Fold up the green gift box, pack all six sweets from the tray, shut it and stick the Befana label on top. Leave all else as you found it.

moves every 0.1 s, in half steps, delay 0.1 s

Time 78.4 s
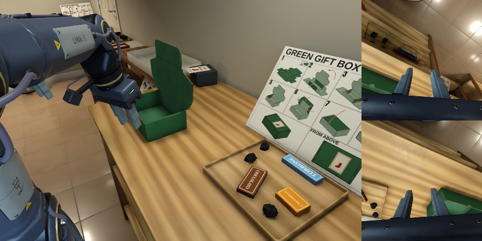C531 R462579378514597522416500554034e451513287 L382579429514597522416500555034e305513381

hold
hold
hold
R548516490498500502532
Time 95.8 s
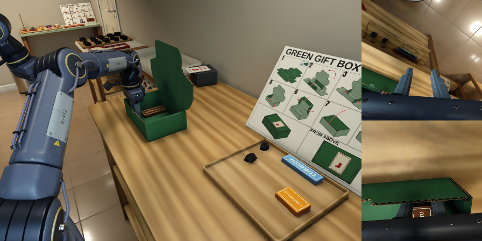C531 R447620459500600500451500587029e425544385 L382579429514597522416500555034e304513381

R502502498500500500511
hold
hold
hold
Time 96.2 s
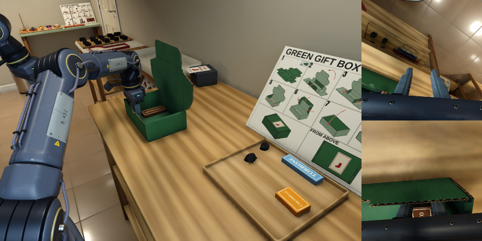C531 R447620459500600500451500587033e425545385 L382579429514597522416500555034e305513381

hold
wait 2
R501492496
R501464496
R503430492500498500526
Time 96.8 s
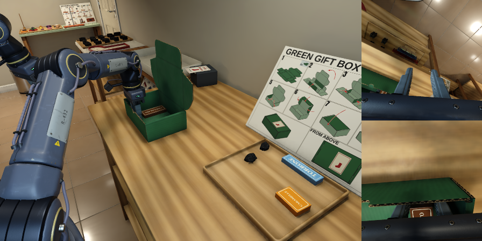C531 R447620459500600500451500587040e425544385 L382579429514597522416500555034e305513381

R521408471500490500500
R546406443500482500500
R569426415500474500500
R584454399500470500500
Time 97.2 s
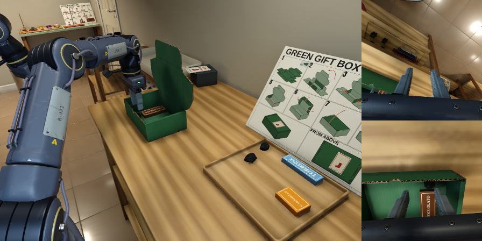C531 R453602451500600500444500583063e429531375 L382579429514597522416500555034e305513381

R590476392498466500500
R592488392498464500500e538450431
R591494394498462500500e540460434
R592498392500458500500e546466433
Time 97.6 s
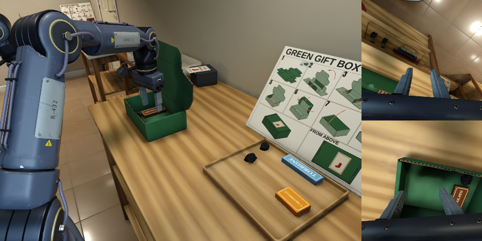C531 R473597428500600500425500566066e438519359 L382579429514597522416500555034e305513381

R594502392500456500500
R594506390498456500500
R593508396498456500500
R595510397500454498500
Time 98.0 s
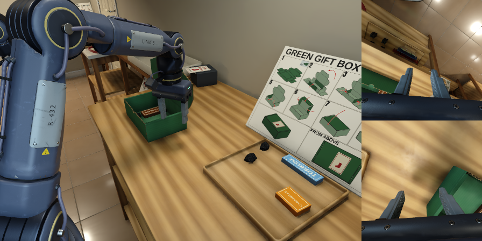C531 R490598408500600500409500542066e446515348 L382579429514597522416500555034e305513381

R597510397500454498500
R596510401498456500500
R598510403498456500500
R604510404500456500500e544514481
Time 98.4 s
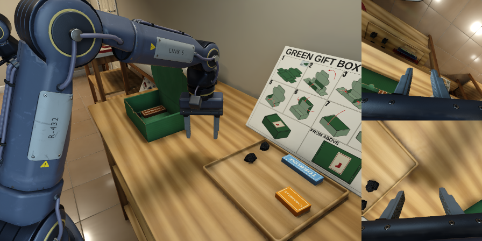C531 R513600384500600500400500506066e459515335 L382578429514597522416500555034e305513381

R603510410500460500500
R604510412500462498500
R607512411500464498500
R605512410500468498500
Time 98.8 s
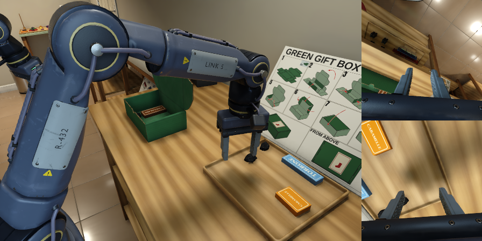C531 R536603365500600500403500477066e470521333 L383579429514597522416500555034e305513381

R605510407500472498500
R592506412500478500500
R559502441500486500500
R518500479
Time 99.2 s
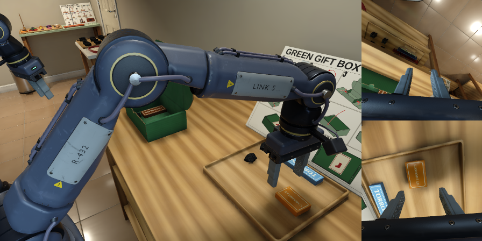C531 R556605346499600500409499459066e482530330 L383578429514597522416500555034e305513381

hold
hold
R498498502
hold
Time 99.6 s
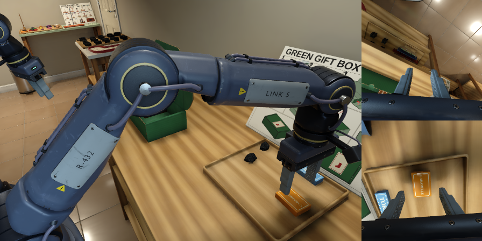C531 R557605345500600500409500458066e482530329 L383578429514597522416500555034e305513381

hold
R498500502
hold
hold
hold
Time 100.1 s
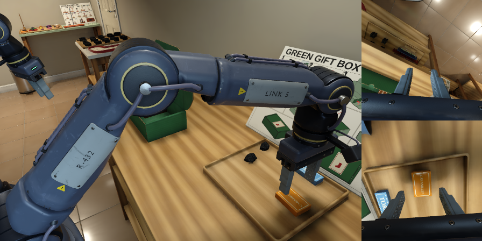C531 R557605346500600500409500458066e482530330 L383578429514597522416500555034e305513381

R501540496498502498500
R501580494498504498500
R499572496
R498536498
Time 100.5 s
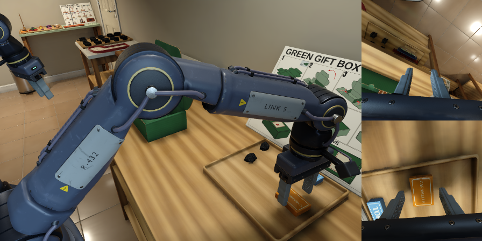C531 R558616345500600499409500459066e484532331 L383579429514597522416500555034e305513381

R498512498
hold
R498498500
R498498500500500500470
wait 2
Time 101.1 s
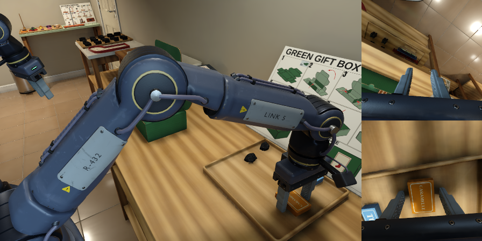C531 R558619345501600499409500459066e485533331 L383578429514597522416500555034e305513381

hold
hold
hold
hold
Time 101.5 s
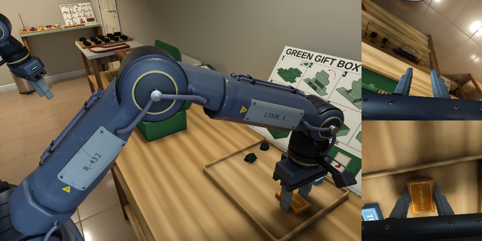C531 R558619345501600499409500459044e485533331 L383578429514597522416500555034e305513381

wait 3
R498496500
R498488500
R498476500
R498458500e491492503
R498448500e489490502
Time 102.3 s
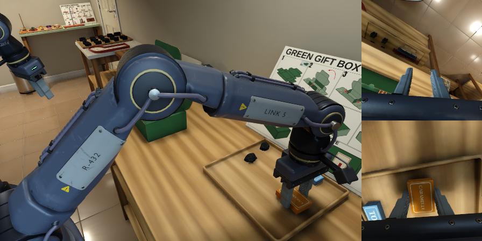C531 R558615345501600499409500459044e484532331 L383579429514597522416500555034e305513381

R498462500
hold
hold
hold
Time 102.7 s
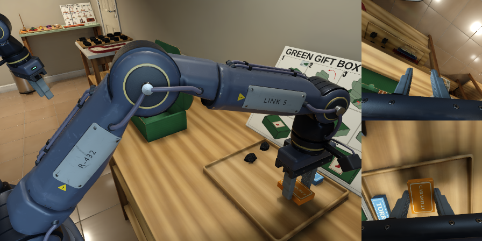C531 R558610345501600499409500459044e483531331 L383578429514597522416500555034e305513381

hold
hold
R498498498
hold
R498498498
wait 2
R471476540502514500500
R439456581502526500500
R418460601502534498500
